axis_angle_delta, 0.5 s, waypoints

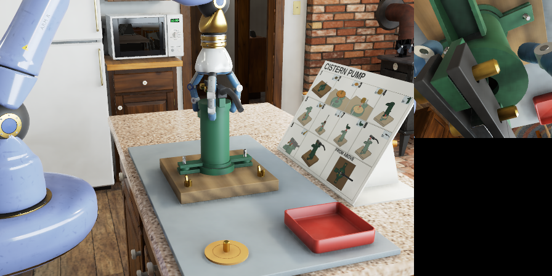R 529 106 1105, 0 -1 -100, 60 -80 0, 87, tips 0 -53 147, 42 24 146, -45 26 147. Base. Camera 193 -940 1377, 28 91 -30, 96 -29 -2

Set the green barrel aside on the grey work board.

position: 0.1 0.0 -0.2; rotation: 0.11 -0.99 0.00 0.2; gripper: 7.1; thumb: 0.0 0.8 0.0; index: -0.7 -0.4 0.0; middle: 0.7 -0.5 0.0
base: 0.0 0.0 0.0
